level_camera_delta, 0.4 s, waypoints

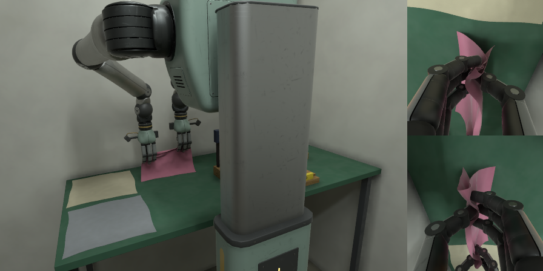R -114 376 1170, -1 100 2, 42 2 -91, 0, tips 0 -6 143, 23 1 144, 0 10 147, -23 -1 144. L -266 406 1107, 0 100 1, -41 -1 91, 0, tips 0 6 143, 23 0 144, 0 -11 147, -23 -1 144. Base. Camera 490, -1 26 97, 100 3 0

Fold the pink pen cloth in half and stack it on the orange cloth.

R506461476503500502500t500508496i500500500m500489496r500499500 L502451481504500502500t500490495i500501500m500511496r500501500 B500500500
